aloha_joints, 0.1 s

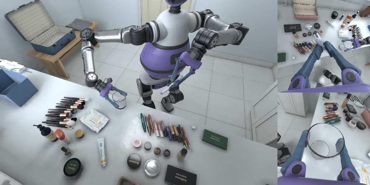R joints 98 124 -115 112 147 -48 92, 325 -491 68, 67 59 -45, 66 -75 0, 82. L joints 100 -10 -74 66 -93 56 42, 499 -266 306, 25 -73 -64, -67 -60 43, 7. Torso joints 227. Camera 841 -570 771, -58 22 -78, 39 92 -3
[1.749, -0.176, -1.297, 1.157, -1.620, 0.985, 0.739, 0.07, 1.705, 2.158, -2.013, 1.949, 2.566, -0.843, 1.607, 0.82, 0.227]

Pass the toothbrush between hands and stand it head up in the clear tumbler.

[1.748, -0.175, -1.298, 1.159, -1.621, 0.984, 0.740, 0.00, 1.684, 2.165, -1.933, 1.974, 2.552, -0.869, 1.672, 0.73, 0.227]
